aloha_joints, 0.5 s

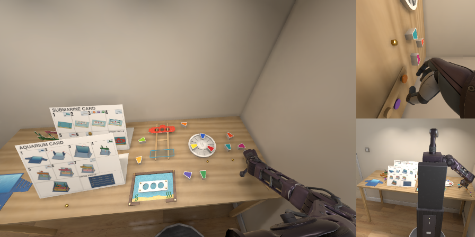R joints 4 53 -36 69 -18 -35 52, 402 -520 42, 0 -63 -77, 100 -3 3, 18, tips 14 18 91, 14 61 91, 5 37 62, -8 34 56, -18 33 50. Torso joints 842. Base. Camera 129 -20 764, 68 -14 -72, -21 -98 0
[0.062, 0.933, -0.633, 1.207, -0.308, -0.608, 0.908, 0.22, 0.014, 0.018, 0.091, 0.014, 0.061, 0.091, 0.005, 0.037, 0.062, -0.008, 0.034, 0.056, -0.018, 0.033, 0.050, 0.842, 0.000, 0.000, 0.000]

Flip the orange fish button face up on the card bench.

[0.053, 0.924, -0.647, 1.214, -0.414, -0.627, 0.883, 0.22, 0.014, 0.018, 0.091, 0.014, 0.061, 0.091, 0.005, 0.037, 0.062, -0.008, 0.034, 0.055, -0.018, 0.033, 0.050, 0.842, 0.000, 0.000, 0.000]
